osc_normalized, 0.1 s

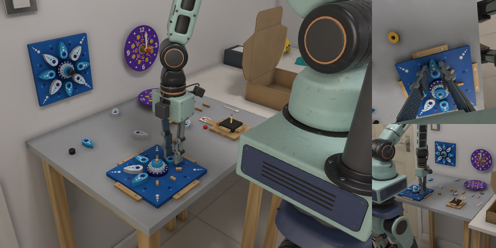R 398 25 36, 0 0 -100, -100 -7 0, 25. Camera -173 578 562, 60 -64 -48, -72 -70 2

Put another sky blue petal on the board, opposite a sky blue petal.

[0.000, 0.000, 0.000, 0.000, 0.000, 0.000, 0.50]
